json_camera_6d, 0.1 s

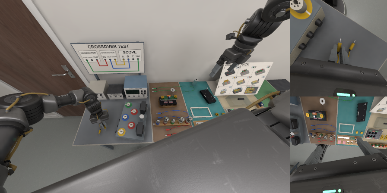R 394 -128 498, 0 57 82, 94 -28 20, 110. L -301 218 720, 11 80 59, -95 26 -17, 10. Base. Camera 1620, 0 -57 -82
{"right": {"position": [0.394, -0.128, 0.498], "rotation": [-0.344, -0.771, 0.537, 0.939, -0.282, 0.197], "gripper": 0.110}, "left": {"position": [-0.301, 0.218, 0.720], "rotation": [0.287, 0.541, -0.791, -0.951, 0.257, -0.169], "gripper": 0.010}, "base": [0.000, 0.000, 0.000]}

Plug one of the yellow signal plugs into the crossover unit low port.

{"right": {"position": [0.394, -0.128, 0.498], "rotation": [-0.344, -0.770, 0.537, 0.939, -0.282, 0.197], "gripper": 0.110}, "left": {"position": [-0.296, 0.187, 0.718], "rotation": [0.549, 0.432, -0.715, -0.810, 0.486, -0.328], "gripper": 0.000}, "base": [0.000, 0.000, 0.000]}
